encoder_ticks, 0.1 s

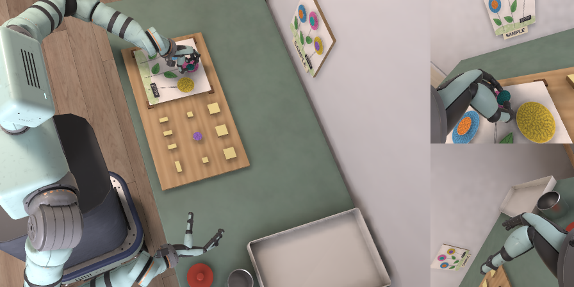R joints -27 25 16 137 56 -33 105, 370 -328 202, 73 68 5, 64 -67 -38, 81, tips 13 -10 103, 18 89 104, 3 90 105. L joints 43 55 -54 98 44 -57 106, 554 217 53, 15 -40 -91, -94 -35 0, 15, tips 14 -19 90, 15 -56 92, 5 -37 58. Torso joints 279. Base. Camera 181 -541 1465, 22 31 -92, 92 -39 9
1738,2332,2233,3604,2689,1670,3237,81,13,-10,103,18,89,104,3,90,105,2532,2679,1435,3166,2554,1400,3256,15,14,-19,90,15,-56,92,5,-37,58,279,0,0,2048

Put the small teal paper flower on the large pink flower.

1738,2332,2233,3604,2689,1670,3237,81,13,-10,103,18,89,104,3,90,105,2530,2688,1434,3131,2559,1446,3217,13,14,-20,90,15,-55,91,5,-37,59,279,0,0,2048
